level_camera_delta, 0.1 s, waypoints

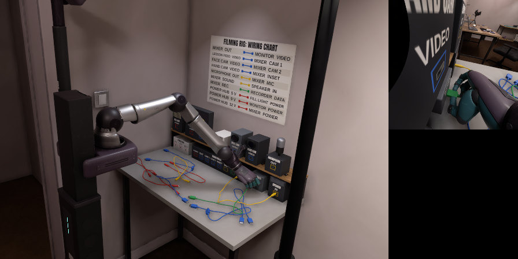R 348 832 1474, 40 88 27, 61 -3 -80, 3, tips 15 34 107, 18 61 109, 7 44 63, -10 42 57, -21 38 54. Base. Camera 858, 2 34 94, 100 -5 0

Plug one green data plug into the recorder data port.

R497500499500499500497t506526481i506472478m500500500r500499500l501501501
